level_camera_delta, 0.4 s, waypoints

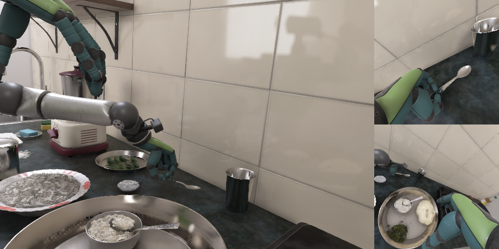R -176 46 364, 0 100 0, 93 0 36, 96, tips 15 -12 123, 21 106 124, 4 106 125, -13 107 122, -28 104 102. L -40 346 753, 15 98 -13, -67 0 -74, 2, tips 18 -33 106, 18 -57 108, 7 -43 69, -10 -41 61, -22 -40 55. Camera 374, 2 23 97, 100 -7 0

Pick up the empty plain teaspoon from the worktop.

R500500500 L455439499510500516498t500496498i501503498m500500500r500500500l500500500
